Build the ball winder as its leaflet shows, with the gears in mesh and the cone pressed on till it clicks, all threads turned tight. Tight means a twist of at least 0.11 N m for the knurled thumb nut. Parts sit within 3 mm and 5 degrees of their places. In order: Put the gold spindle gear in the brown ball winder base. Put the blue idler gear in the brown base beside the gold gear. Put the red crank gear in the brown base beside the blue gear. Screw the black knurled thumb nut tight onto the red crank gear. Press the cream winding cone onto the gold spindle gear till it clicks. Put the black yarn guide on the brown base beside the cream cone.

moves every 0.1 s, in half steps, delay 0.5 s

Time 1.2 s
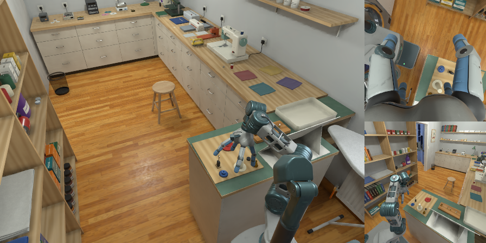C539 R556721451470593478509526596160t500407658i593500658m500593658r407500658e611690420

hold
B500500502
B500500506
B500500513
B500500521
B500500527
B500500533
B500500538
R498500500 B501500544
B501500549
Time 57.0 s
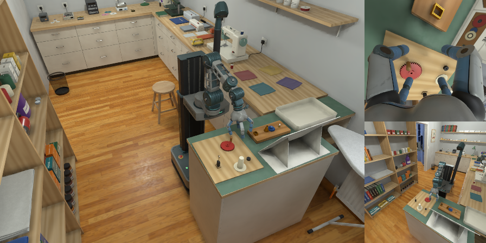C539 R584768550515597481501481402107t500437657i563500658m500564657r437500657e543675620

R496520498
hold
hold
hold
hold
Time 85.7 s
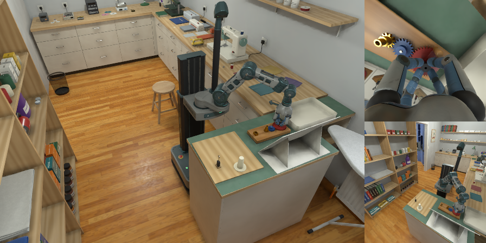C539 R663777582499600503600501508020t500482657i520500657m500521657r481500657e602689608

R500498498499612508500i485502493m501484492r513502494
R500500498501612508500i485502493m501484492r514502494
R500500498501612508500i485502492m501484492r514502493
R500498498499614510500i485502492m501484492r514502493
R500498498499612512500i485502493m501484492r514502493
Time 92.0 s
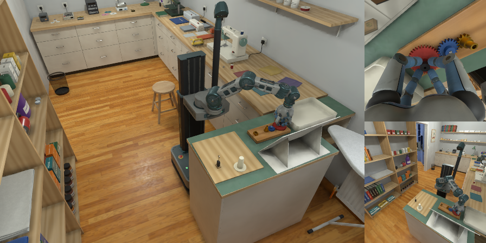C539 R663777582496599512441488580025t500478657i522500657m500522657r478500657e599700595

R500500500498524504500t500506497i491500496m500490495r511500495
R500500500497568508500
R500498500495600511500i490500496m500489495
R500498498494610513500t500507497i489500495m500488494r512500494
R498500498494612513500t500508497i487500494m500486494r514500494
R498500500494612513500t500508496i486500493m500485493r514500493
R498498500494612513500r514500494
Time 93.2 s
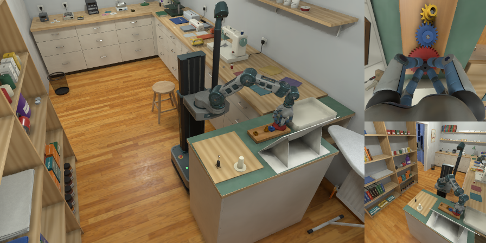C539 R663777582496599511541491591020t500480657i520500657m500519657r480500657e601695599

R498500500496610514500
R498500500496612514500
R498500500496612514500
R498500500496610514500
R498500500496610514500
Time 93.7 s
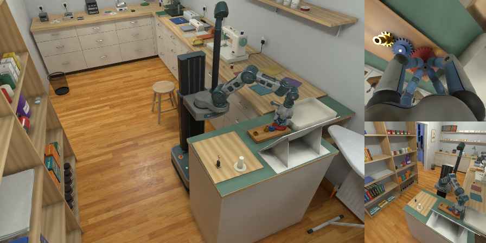C539 R663777582496599511599502511020t500480656i520500657m500519657r481500656e603692602

R498500502496612514500
R498500502496612514500m500488495
R500500500496612514500
R500500500496612514500
R500500500494610513500
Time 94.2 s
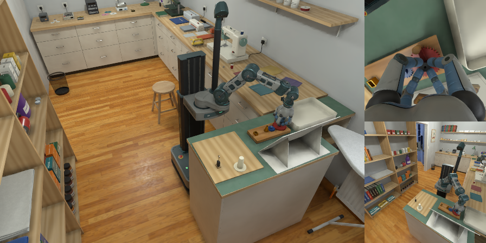C539 R663777581496599511560511421019t500480656i520500657m500518656r481500656e605691606

R500500500494610513500
R500500500494612513500
R500500500495612511500
R500500500495612511500
R500500500497586510500
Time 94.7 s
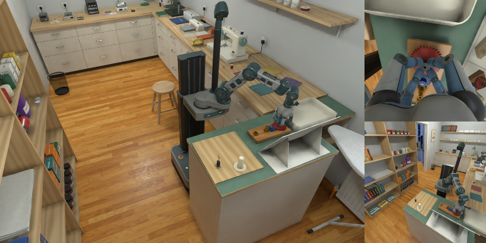C539 R663777582496599512462509408019t500480656i519500656m500518656r481500657e607691609

R500500500499542506500
R500500500500512502500
Rt500506498i489499495m501490495r511499495
Rt500504499i491499496m501492496r509499496
Rt500503499i493499497m500494497r507499497
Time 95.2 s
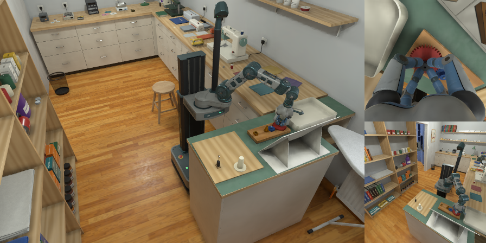C539 R663777582496599511401498485019t500480656i519500656m500518657r481500657e608691612

Rt500501499i498500499m500498499r502500499
Rt500499500i501500500m500501500r499500500
Rt500497500i503500500m500503500r497500500
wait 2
R500500500500492500500i502500500m500503500r498500500
R500500500503454494500t500499501i502500501m500503500r498500500
R500498500505414490500i502500501r498500500
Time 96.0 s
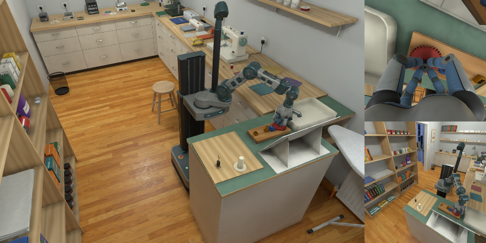C539 R663777582496599511400495504022t500479656i520500657m500520657r479500657e609692613

R498496498505392489500t500499501
R500496500506388487500i501500500m500501500
R500496500506388487500t500499500i501500500
R500496500506390487500
R498498500506390487500
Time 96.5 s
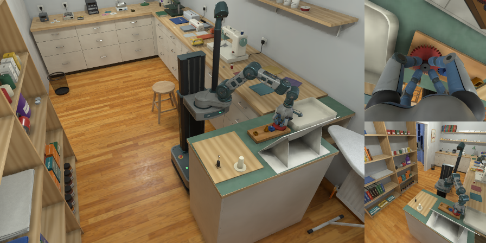C539 R663777582495599511401497490028t500476657i523500657m500524657r476500657e609692612

R498500500506388487500
R500500500506388487500
R500500500505388489500
R500500500505390489500
R500500500506390487500
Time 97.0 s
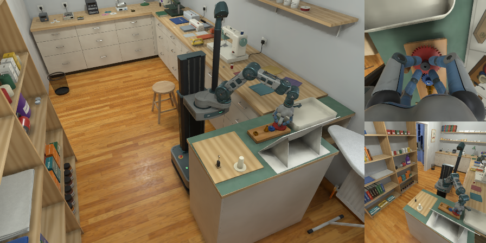C539 R663776582495599511455508411031t500475657i525500657m500525657r475500657e607691609

R500500498506388487500
R498500500506388487500
R498500500506390487500
R500500500506390487500
R500500500503388488500
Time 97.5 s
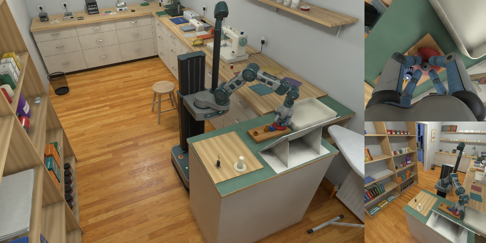C539 R663776582495599511554512417032t500475657i525500657m500525657r475500657e605691606

R500500500503388488500
R500498500506390487500
R498500500506390487500
R500502500506388487500
R500502500506388487500
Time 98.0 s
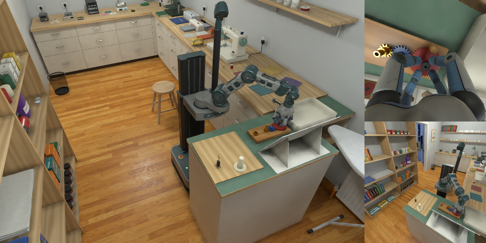C539 R663776582496599512600504504032t500475657i525500657m500525657r475500657e603693602

R500502500506390487500
R498502500504390486500
R500504500504388486500
R500504500505396489500
R500502500503434492500
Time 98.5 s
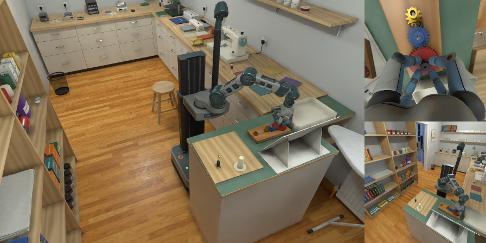C539 R663777582496599511548492588032t500475657i525500657m500525657r475500657e601695599

hold
hold
Rt500505500i495500500m500496500r505500500
hold
Rt500505500i495500500m500496500
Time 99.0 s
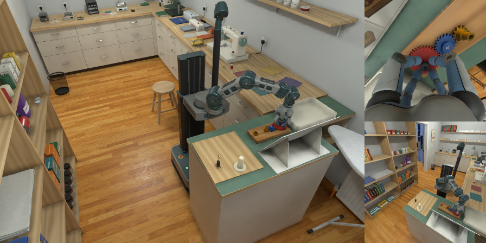C539 R663777582495599511451488586032t500474657i525500657m500525657r475500657e600699595

Ri495500500m500496500r500500501
Rt500499500i499500500m500496500r499500500
Rt500503499i497500498m500497499r505500498
Rt500507497i492500496m500493496r511500495
Rt500509496i489500495m500490495r512500495
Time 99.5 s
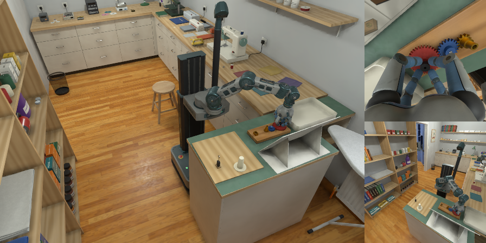C539 R663777582496599511442489580025t500478657i522500657m500523657r478500657e599700595

R500500500500508502500
R498500500499546506500
R498500500497586510500i489500495m500490495
R498500500495606511500m500489495r511500495
R500500500494610513500t500508496i487500494m500488494r512500494
R500500500496612514500t500509496i485500493m500486494r514500494
